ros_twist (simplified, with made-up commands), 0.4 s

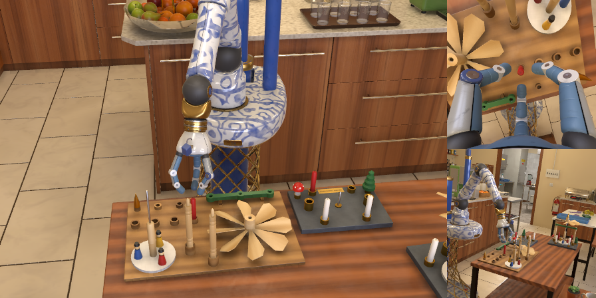R 574 -46 122, 38 -3 -92, -53 -82 -19, 38, tips 0 -27 146, 23 14 147, -23 14 146. Base. Camera 1608 121 901, -84 -7 -53, -8 100 0

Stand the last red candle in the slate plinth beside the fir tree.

twist: {linear: {x: -0.003, y: 0.002, z: -0.078}, angular: {x: 0.00, y: -0.04, z: -0.01}}
gripper: {position: 0.024}
thumb: {thumb_x: 0.000, thumb_y: 0.013, thumb_z: 0.000}
index: {index_x: -0.012, index_y: -0.005, index_z: 0.001}
middle: {middle_x: 0.012, middle_y: -0.009, middle_z: 0.000}
cmd_vel: {linear: {x: 0.000, y: 0.000}, angular: {z: 0.000}}
